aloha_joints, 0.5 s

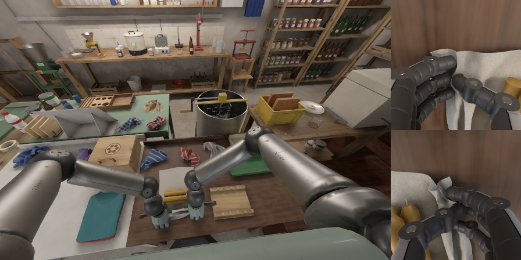R joints 69 9 -123 103 -59 -26 2, 295 -30 17, -3 -1 -100, -100 -1 3, 0, tips 0 2 139, 23 -2 143, 0 12 147, -23 -1 142. L joints 68 29 -125 113 -53 -34 -11, 283 136 15, -2 -1 -100, 100 0 -2, 0, tips 0 4 139, 23 -9 143, 0 -12 144, -23 -8 143. Torso joints 889. Base. Camera 133 -8 816, 68 -8 -73, -11 -99 0
[1.184, 0.502, -2.179, 1.980, -0.922, -0.588, -0.193, 0.00, 0.000, 0.004, 0.139, 0.023, -0.009, 0.143, 0.000, -0.012, 0.144, -0.023, -0.008, 0.143, 1.210, 0.152, -2.155, 1.802, -1.021, -0.461, 0.036, 0.00, 0.000, 0.002, 0.139, 0.023, -0.002, 0.143, 0.000, 0.012, 0.147, -0.023, -0.001, 0.142, 0.889, 0.000, 0.000, 0.000]

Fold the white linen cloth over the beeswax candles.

[1.185, 0.503, -2.177, 1.963, -0.915, -0.579, -0.209, 0.00, 0.000, -0.002, 0.137, 0.023, -0.005, 0.143, 0.000, -0.003, 0.144, -0.023, -0.003, 0.143, 1.207, 0.150, -2.159, 1.794, -1.018, -0.465, 0.031, 0.00, 0.000, 0.007, 0.136, 0.023, -0.002, 0.143, 0.000, -0.002, 0.142, -0.023, 0.000, 0.143, 0.888, 0.000, 0.000, 0.000]
